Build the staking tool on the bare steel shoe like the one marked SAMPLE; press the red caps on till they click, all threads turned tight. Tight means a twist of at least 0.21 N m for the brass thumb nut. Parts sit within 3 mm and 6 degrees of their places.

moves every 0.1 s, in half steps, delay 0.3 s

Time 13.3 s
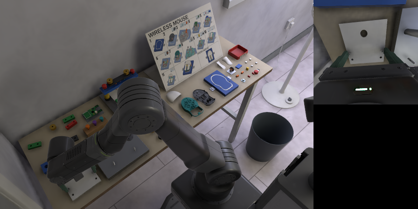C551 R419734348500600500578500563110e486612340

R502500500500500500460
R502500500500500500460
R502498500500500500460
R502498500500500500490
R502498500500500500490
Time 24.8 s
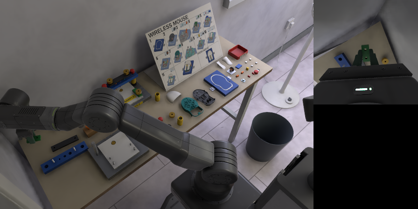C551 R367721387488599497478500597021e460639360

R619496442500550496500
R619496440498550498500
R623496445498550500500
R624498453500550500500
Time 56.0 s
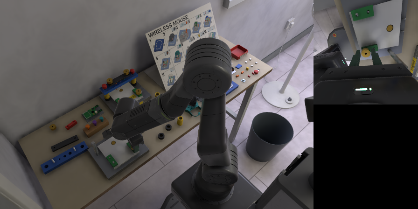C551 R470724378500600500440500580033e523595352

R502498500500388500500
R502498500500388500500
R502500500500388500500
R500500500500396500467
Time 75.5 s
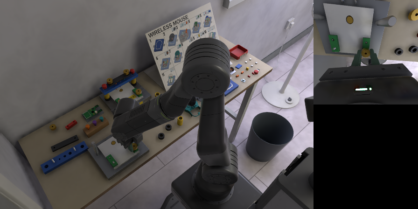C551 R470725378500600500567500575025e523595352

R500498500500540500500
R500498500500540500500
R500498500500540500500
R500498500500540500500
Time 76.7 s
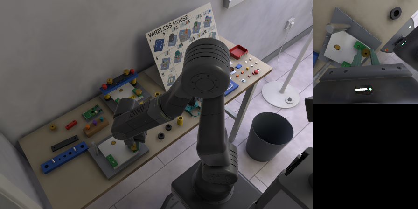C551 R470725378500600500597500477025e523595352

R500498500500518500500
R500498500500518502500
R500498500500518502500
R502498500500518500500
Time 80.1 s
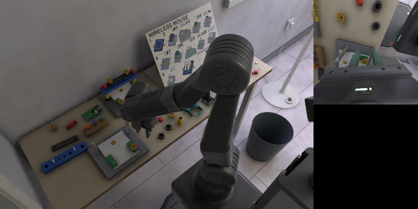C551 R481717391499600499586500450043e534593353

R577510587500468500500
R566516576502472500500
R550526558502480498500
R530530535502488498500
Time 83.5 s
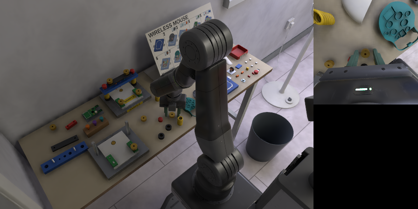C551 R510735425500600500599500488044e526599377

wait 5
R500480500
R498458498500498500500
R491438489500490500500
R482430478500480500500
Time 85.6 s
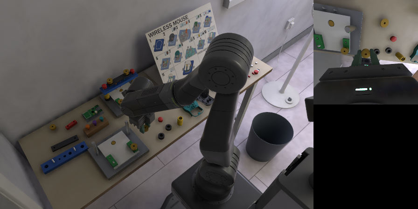C551 R479716392500600500556499583025e533594353

R431502430498432500500
R438506439498440500500
R453514451498452502500
R468520464500464502500
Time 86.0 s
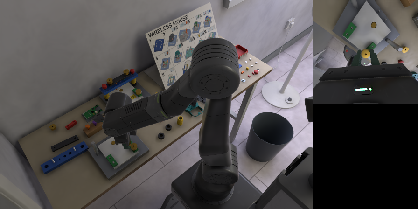C551 R462716375500600501501499600025e526595350

R480524480500480502500
R491524491500492500500
R500514500
hold
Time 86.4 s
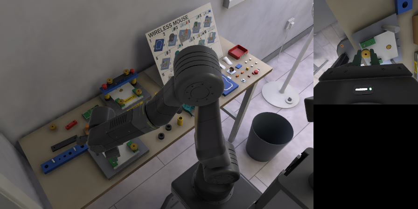C551 R452718364500600500467500594025e517597347

hold
hold
R500500500
hold
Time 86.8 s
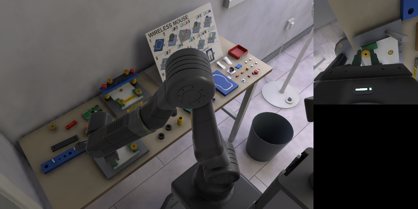C551 R450722363500600501460500592025e513598347

hold
hold
hold
hold
hold
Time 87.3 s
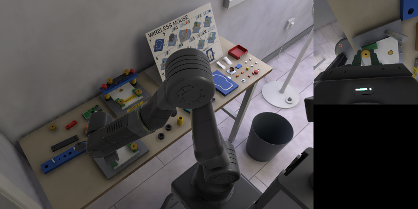C551 R450722363500600501461500592025e513598347

hold
R504498502
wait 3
R502500500
R502502500
R502506502
R500508502
R500506500
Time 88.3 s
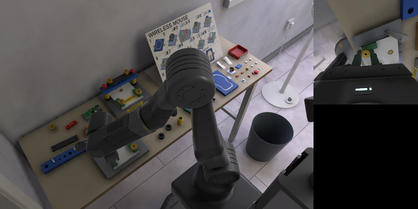C551 R450722363500600501461500592025e513598347

R502506500
hold
R500500500
R502500500
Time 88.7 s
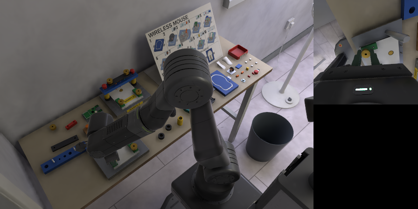C551 R450724363500600501461499592025e512598347

hold
hold
hold
hold
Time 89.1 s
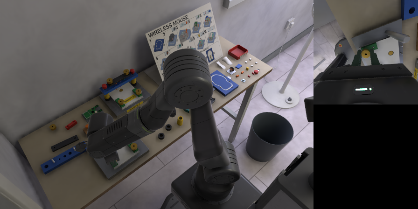C551 R450724363500600501461500592025e512598347

R502498500
R502494500
R502490500
R502490500
R502492500
R502496502498498500500
hold
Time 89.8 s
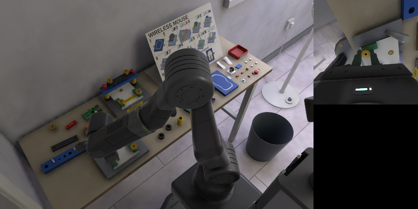C551 R450723363500600501461500592025e513598347

R502498500500500500500
hold
hold
hold
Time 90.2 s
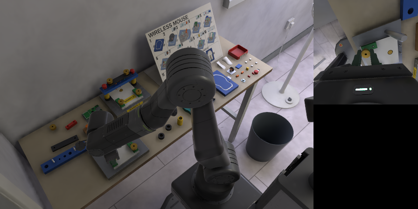C551 R450722363500600500460500592025e514598347

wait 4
R500502500
R500504500
R500506500
R500508500
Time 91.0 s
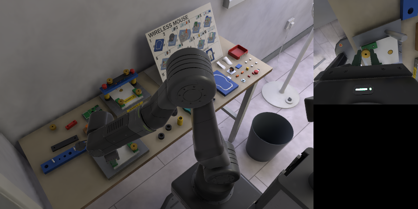C551 R450722363500600500460500592025e514598347

R500508500
R502508500
hold
R502502500
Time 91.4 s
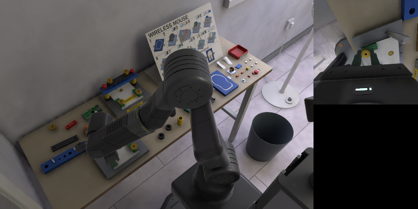C551 R450723363500600500460500592025e512598347

hold
hold
R502500500500546500500
R502500502500592500500
R502500502500608500500
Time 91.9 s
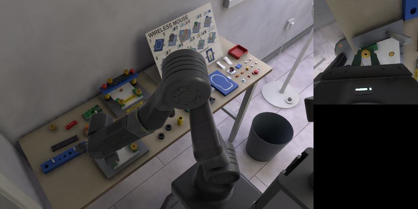C551 R450725363500600500460500592025e511599347

R502500502500608500500
R502500502500608500500
R502500500500610500500
R504500500500610500500
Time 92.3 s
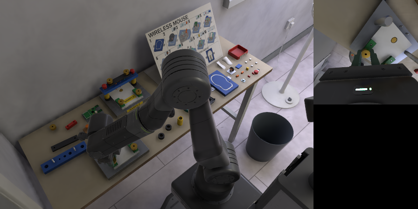C551 R450725363500600500523500597025e511599347

R504500500500608500500
R504500500500608500500
R504500500500610500500
R502500500500610500500
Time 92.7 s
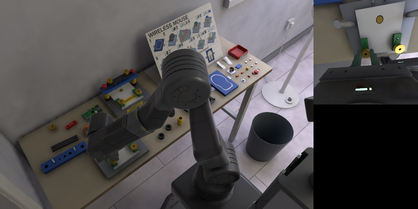C551 R450725363500600500587500549025e511599347

R502500500500610500500
R502500500500608500500
R502500498500608500500
R502500498500610500500
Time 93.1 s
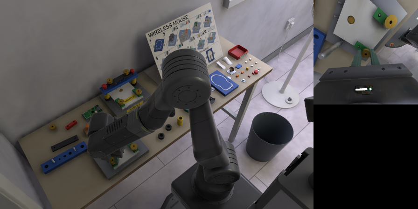C551 R450725363500600500598500479025e511599347

R502500498500602500510
R502500500500564500508
hold
hold
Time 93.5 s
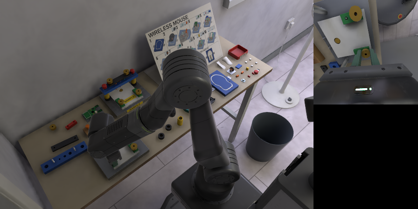C551 R450725363500600500543500410025e512598347

R502500500500492500500
R502500500500454500500
R500500500500412500500
R500498500500392500500
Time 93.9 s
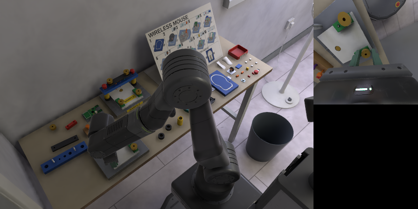C551 R450725363500600500526500403033e512598347

R502498500500388500500
R502498500500388500500
R502498500500388500500
R502500500500388500500
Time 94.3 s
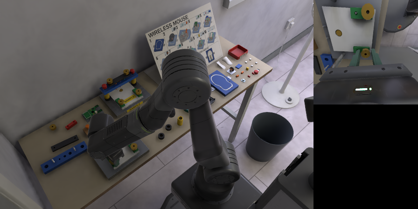C551 R450725363500600500579500439033e511599347

R502500502500388500500
R500498502500388500500
R500498500500388500500
R502500500500388500500
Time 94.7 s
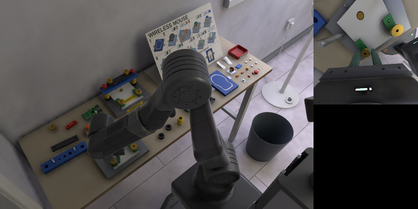C551 R450725363500600500598500519033e512599347

R502500500500388500500
R502498500500388500500
R502498500500388500500
R502498500500388500500
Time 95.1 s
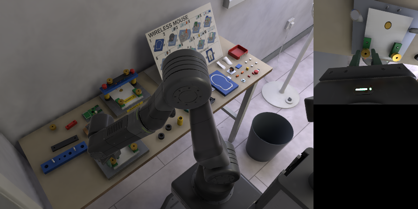C551 R450725363500600500551500586033e512599347

R500500500500388500500
R500500500500388500500
R502498500500388500500
R502498502500388500500
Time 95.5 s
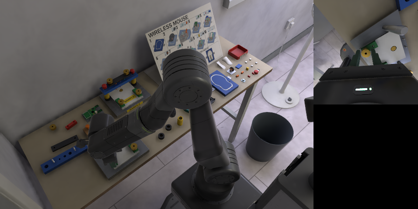C551 R450725363500600500469500595033e512598347

R502498502500388500500
R502500500500388500500
R502498500500388500500
R500498500500388500500
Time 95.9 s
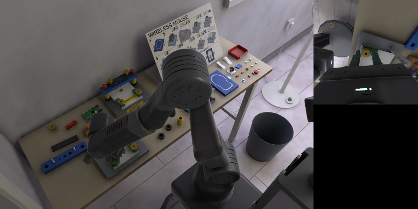C551 R450725363500600500413500550033e512598347

R500498500500388500500
R502500500500388500500
R502500500500396502467
R502500500500436502500
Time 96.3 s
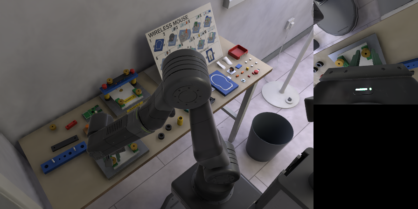C551 R450725363500600500409500458033e512599347

R502498500500478500500
R502498502500496500500
hold
hold
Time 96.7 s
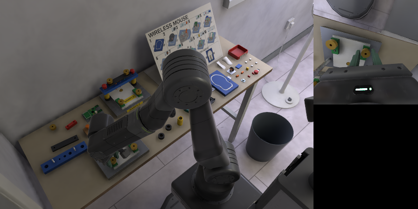C551 R450725363500600500449500414031e512598347

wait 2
R500498500500548500500
R500498500500594500500
R500498500500610500500
R500498502500612500500
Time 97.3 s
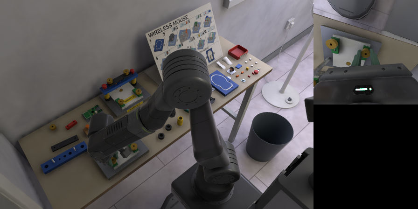C551 R450725363500600500446500416025e512598347

R502498502500612500500
R502500502500612500500
R502500502500612500500
R502500502500612500500
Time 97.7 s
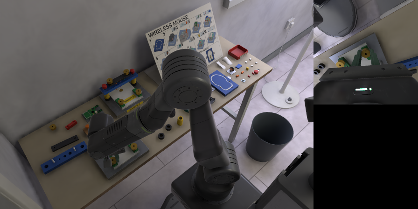C551 R450725363500600500401500483025e512599347

R502500502500612500500
R502500500500612500500
R502500500500612500500
R502500500500612500500
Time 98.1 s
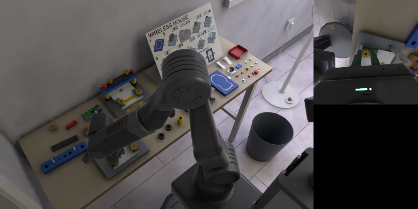C551 R450725363500600500422500563025e511599347

R502500500500614500500
R504500500500614500500
R504500500500612500500
R502500500500612500500
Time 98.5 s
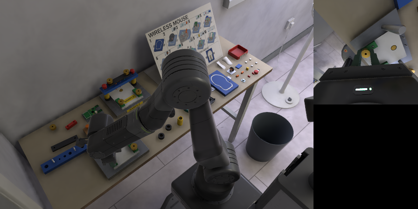C551 R450725363500600500495500600025e511599347

R502500500500612500500
R502500500500612500500
R502500498500612500500
R502500498500612500500
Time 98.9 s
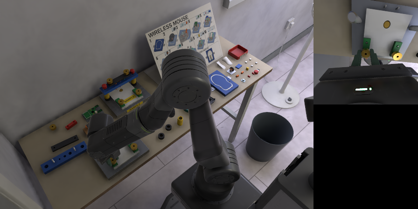C551 R450725363500600500572500570025e511599347

R502500498500612500500
R502500498500612500500
R502500498500612500500
R500500498500612500500
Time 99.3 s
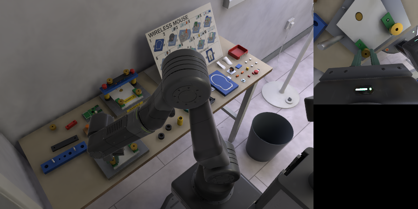C551 R450725363500600500600500492025e511599347

R500500500500612500500
R500500500500604500510
R500500500500566500508
R500500500500524500500
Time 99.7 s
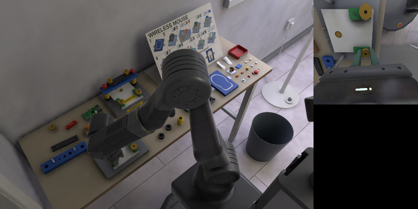C551 R450725363500600500560500420025e511599347

hold
R502500500500492500500
R502498500500452500500
R502498500500410500500
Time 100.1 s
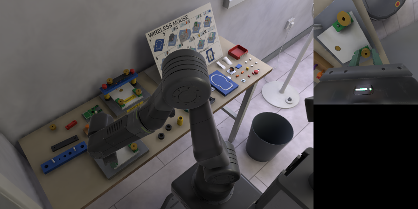C551 R450725363500600500524500403035e511599347

R502498500500392500500
R502500500500388500500
R502500500500388500500
R502500500500388500500
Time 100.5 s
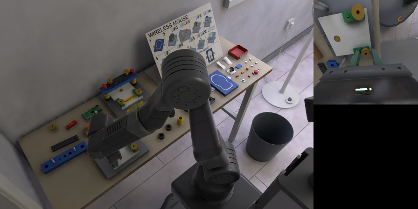C551 R450725363500600500564500424034e511599347

R502498500500388500500
R500498502500388500500
R502498502498388500500
R502500500498388500500
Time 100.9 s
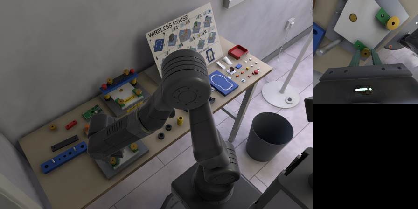C551 R450725363500600500600500498033e511599347

R502500500500388500500
R502500500500388500500
R502498500500388500500
R500498500500388500500
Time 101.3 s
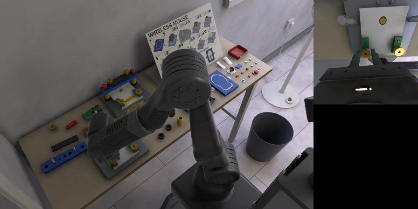C551 R450725363500600500568500573033e511599347

R502500500500388500500
R502500500500388500500
R502498502500388500500
R502498502500388500500
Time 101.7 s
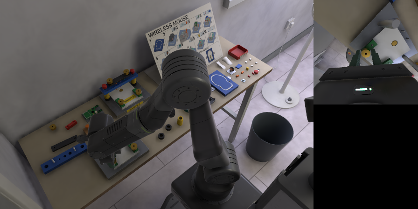C551 R450725363500600500490500600033e511599347

R502500500500390500500
R502500500500388500500
R500498500500388500500
R502498500500388500500
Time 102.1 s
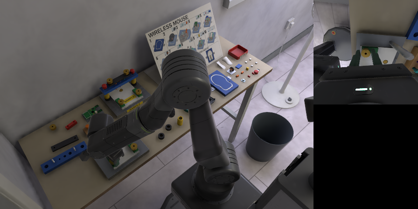C551 R450725363500600500419500559033e511599347

R502500500500388500500
R502500500500388500500
R502498500500388500500
R502498500498396500467
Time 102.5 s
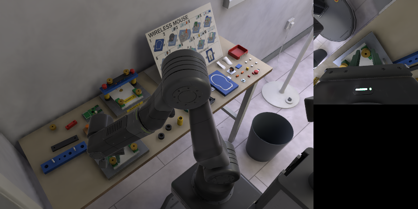C551 R450725363500600500402500478033e511599347

R502500502498436500500
R500500502500478502500
hold
R502498500500500500500
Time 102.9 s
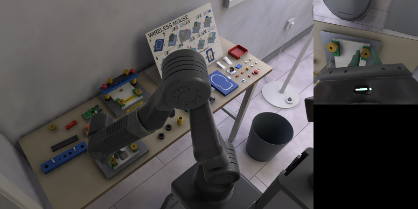C551 R450725363501600500445500416033e511599347

hold
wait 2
R502498500500546500500
R502498500500594500500
R502498500500610500500
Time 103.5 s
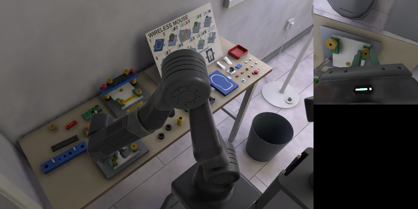C551 R450725363500600500449500414025e511599347

R502498500500612500500
R502498500500612500500
R502498500500612500500
R502498500500612500500
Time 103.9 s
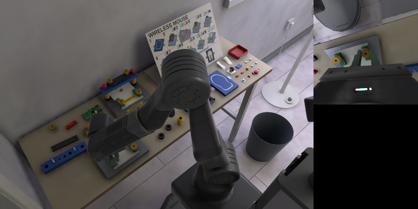C551 R450725363500600500407500463025e511599347

R502498500500612500500
R502498500500612500500
R502498500500612500500
R502498500500612500500
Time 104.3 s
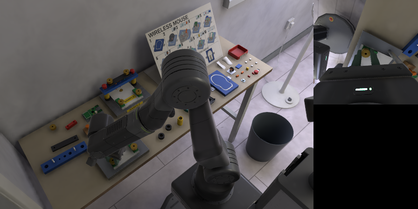C551 R450725363500600500411500545025e511599347

R502498500500612500500
R502498500500612500500
R502498500500612500500
R502498500500612500500
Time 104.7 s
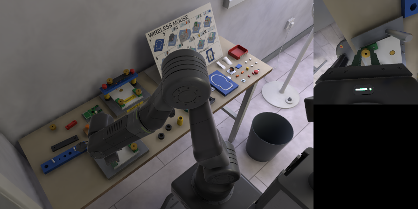C551 R450725363500600500475500597025e511599347

R502498500500612500500
R502498500500612500500
R502498500500612500500
R502500500500612500500
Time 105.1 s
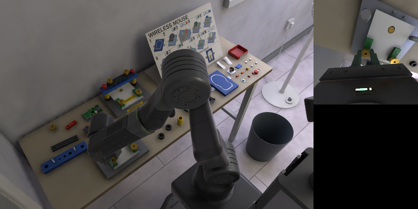C551 R450725363500600500546500589025e511599347

R502500500500612500500
R502500500500612500500
R502500500500612500500
R502500500500612500500
